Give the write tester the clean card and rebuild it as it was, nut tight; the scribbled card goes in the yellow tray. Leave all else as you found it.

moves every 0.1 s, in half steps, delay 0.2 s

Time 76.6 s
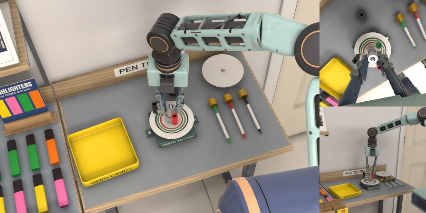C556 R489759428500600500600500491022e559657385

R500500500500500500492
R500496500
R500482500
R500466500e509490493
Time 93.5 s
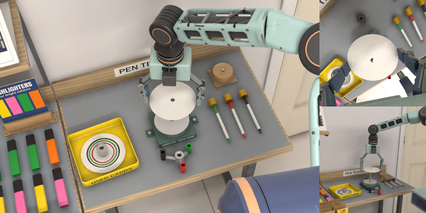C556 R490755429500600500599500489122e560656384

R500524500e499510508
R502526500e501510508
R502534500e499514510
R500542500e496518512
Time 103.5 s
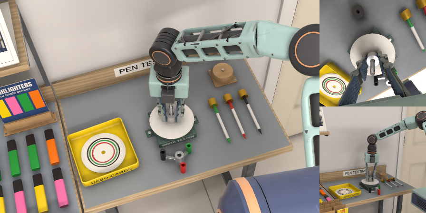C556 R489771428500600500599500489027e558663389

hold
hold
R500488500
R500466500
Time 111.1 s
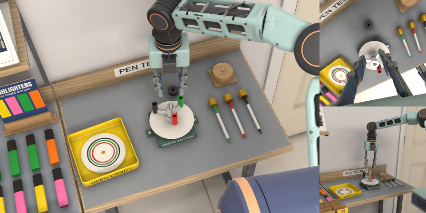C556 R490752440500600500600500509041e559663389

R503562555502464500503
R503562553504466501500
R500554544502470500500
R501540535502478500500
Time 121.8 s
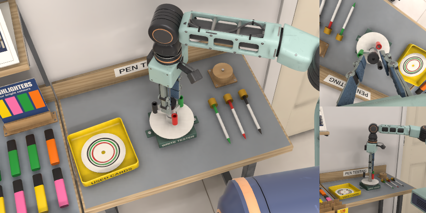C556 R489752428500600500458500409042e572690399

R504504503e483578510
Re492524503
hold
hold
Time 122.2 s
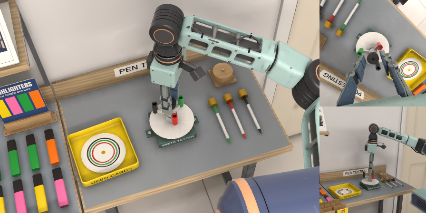C556 R489753428500600500466499406042e569707401

hold
R500498500500500500476
hold
hold
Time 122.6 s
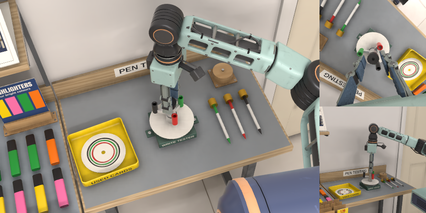C556 R489753428500600500466500406042e569707401

hold
hold
hold
R500500502500508500500
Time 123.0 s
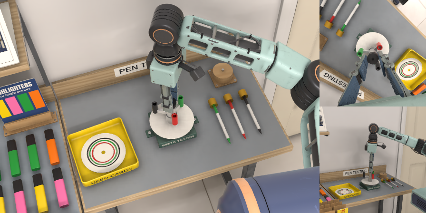C556 R489752428500600500466499406030e569707401

R500500502500548500500e511454495
R500500500500588500500e520412489
R500500502502606500500
R502500502500612498500
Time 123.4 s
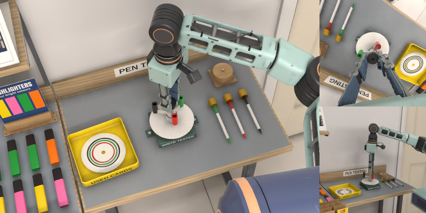C556 R489753428500600499444499417030e570703401

R502500502500612500500e501478496
R502500502500612500500e500488498
R502500502500612500500
R502500502500612498500e501484496
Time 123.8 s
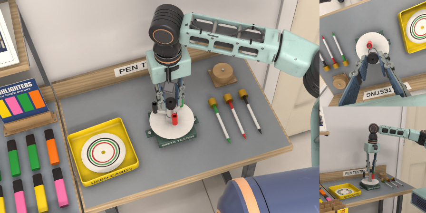C556 R489753428499600500400499495029e572692399

R502500500500612498500
R502500500500612500500e501484496
R502500500500612500500
R502500500498610500500e497480495
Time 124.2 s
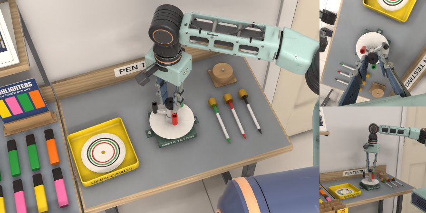C556 R489753428499600500430499571029e572689398

R502500500498610500500e499484496
R502500500498612500500
R502500500498612500500e497482495
R502500500498612500500
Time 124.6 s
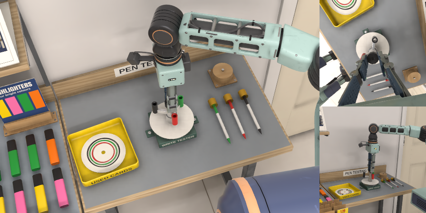C556 R489753428500600500506500600029e571684397

R502500500498612500500e497480494
R502500500500612500500
R502500500500610502500e497480494
R502500500500610502500
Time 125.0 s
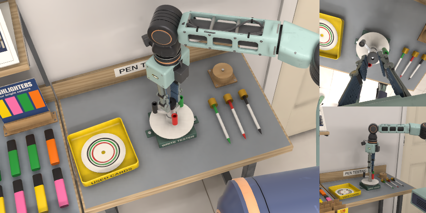C556 R489753428500600500578500562029e571679396

R502500500500612502500e497476492
R502500500500612500500
R502500500500612502500e495474489
R502500500500610502500
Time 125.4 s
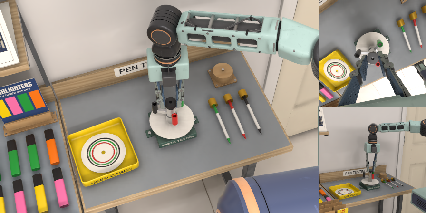C556 R489753428500600500599500483029e569673394

R502500500500610500500e492472487
R502500500500612500500
R502500500500612500500e490472486
R502500500500608500500
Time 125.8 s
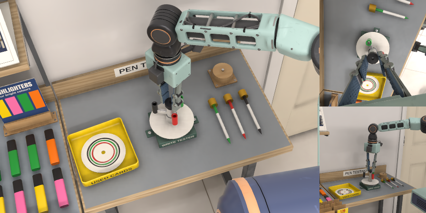C556 R489753428500600500553500415029e567667391

R502500500500602500500e486470484
R500502500500596498500e470452472
R500502500500568500500e464448467
R502500500500532500500
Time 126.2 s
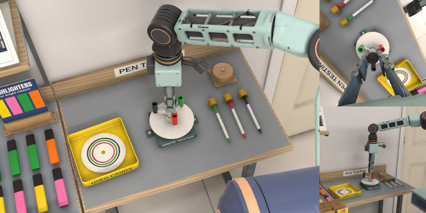C556 R489753428499600500488500401029e565663388

hold
hold
R502500500500500500513
hold
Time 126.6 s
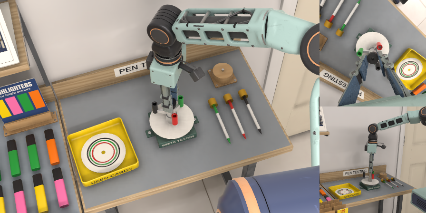C556 R489753428500600500466500406029e561656384

hold
R498500500
R498500500500488500500e492496497
R500500500500450500500e492494497
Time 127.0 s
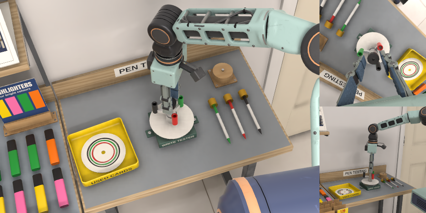C556 R489753428500600500465500406042e561656384

R500500500500414500500
R500500500500400500500e514520516
R500500500500396500500
R500500500502396500500e518528519
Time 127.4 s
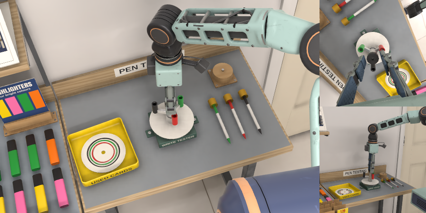C556 R489753428500600500520500402042e562657385

R500500500502396500500
R500502500500396500500e516532518
R500500500500396498500
R500500500500396498500e512530516
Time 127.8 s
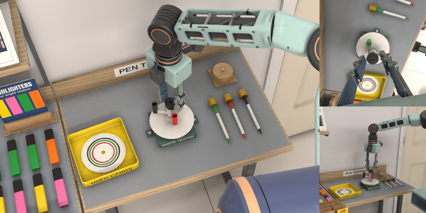C556 R489753428499600500583500445042e566663389

R500500500500396500500
R500502502500396500500e512530514
R500500500500396500500
R500500500500394500500e510530514
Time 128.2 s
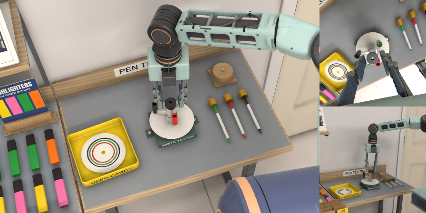C556 R489753428500600500598500520042e568669392

R500500500500396500500
R500502500500396500500e507526511
R500500500500396500500
R502500500500396498500e505526509
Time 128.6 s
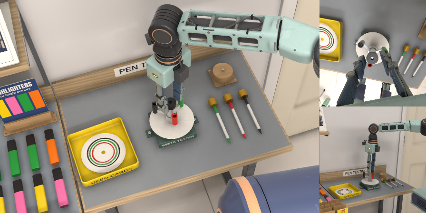C556 R489753428499600500554500584042e570675394

R500500500502398500500
R500502500500396500500e503524508
R500500500500396500500
R498500500500396500500e501524508
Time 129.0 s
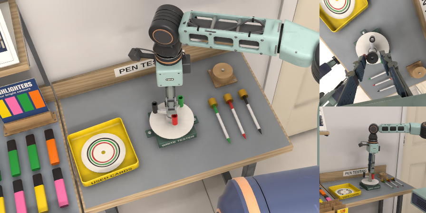C556 R489753428499600500488500599042e571679396

R500500500502396500500
R500500500502396500500e501520506
R500500500500396498500
R500500498500396498500e497520506
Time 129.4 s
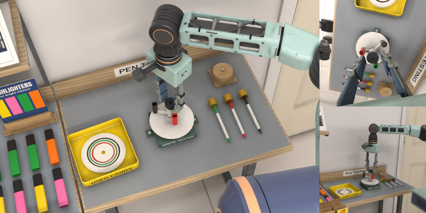C556 R489753428499600500421500561042e572684397

R498500500500396500500
R500502500500396500500e501520504
R500500500500404500500
R500500500500442500500
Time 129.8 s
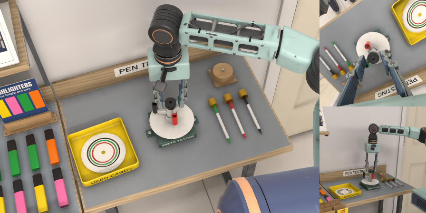C556 R489753428500600500401500487042e572688398

hold
R500500500
R500500500500500500476
hold
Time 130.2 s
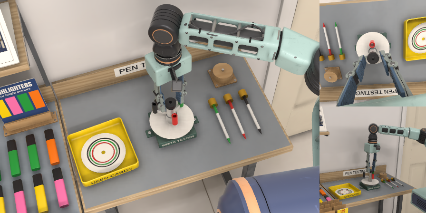C556 R489753428500600500411500454042e572690399

hold
hold
hold
hold
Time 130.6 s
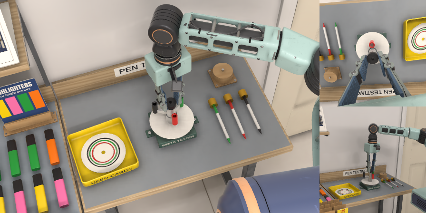C556 R489753428500600500412500453029e571690399

R502500500500512500500
R502500500500552500500e500498500
R502500500500590500500
R502500500500608500500e501484496
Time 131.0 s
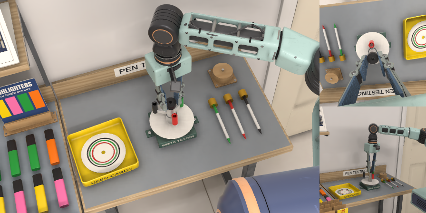C556 R489753428500600500405500469029e572689399

R502500500500612500500
R502500500500610500500e499482496
R502500500500610500500
R502500500500610500500e499480494
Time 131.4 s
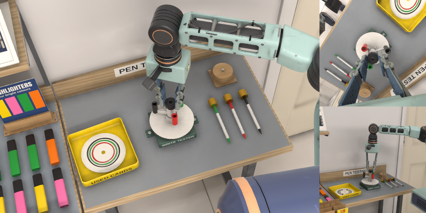C556 R489753428500600500413500549029e572685398

R502500500500610500500
R502500500500610500500e497480494
R502500500500610500500
R502500500500610500500e497480494
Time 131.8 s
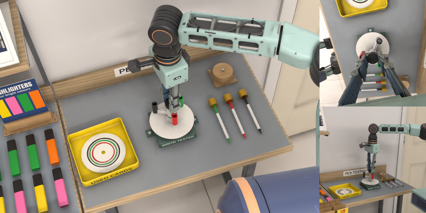C556 R489753428500600500478500598029e571681396

R502500500500610500500
R502500500500610500500
R502500500500612500500e493472489
R502500500500610500500
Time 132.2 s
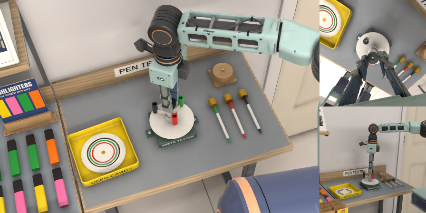C556 R489753428500600500557500582029e570675394

R502500500500610500500e493474489
R502500500500610500500
R502500500500612500500e490472486
R502500500500612500500
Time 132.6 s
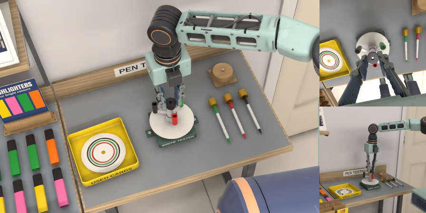C556 R489753428500600500599500513029e568669392

R502500500500612500500e488470484
R502500500500610500500
R502500500500610500500e486472484
R502500500500610500500
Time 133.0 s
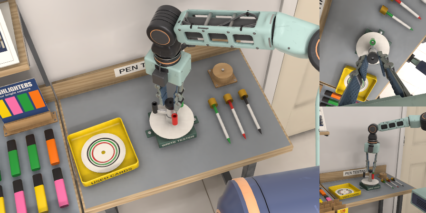C556 R489753428500600500576500435029e565663388

R502500500500610500500e482472481
R502500500500612500500
R500502500500604500500
R500502500500582500500e468462471
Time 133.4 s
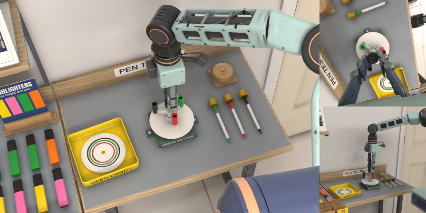C556 R489753428500600500502500400029e561657385

R500502500500560500500e460458466
R500504498500550498500e438450451
R500504498500548498500e416448438
R500502500500536500500e430464448
